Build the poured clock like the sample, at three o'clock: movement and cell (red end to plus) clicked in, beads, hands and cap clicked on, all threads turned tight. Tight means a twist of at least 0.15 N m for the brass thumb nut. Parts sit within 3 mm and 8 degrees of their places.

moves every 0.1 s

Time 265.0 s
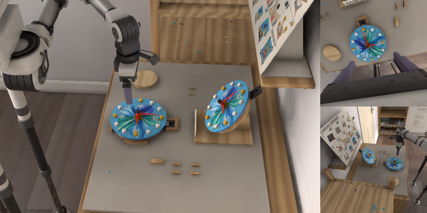C544 R475722498500600500492500400110e419660568

done
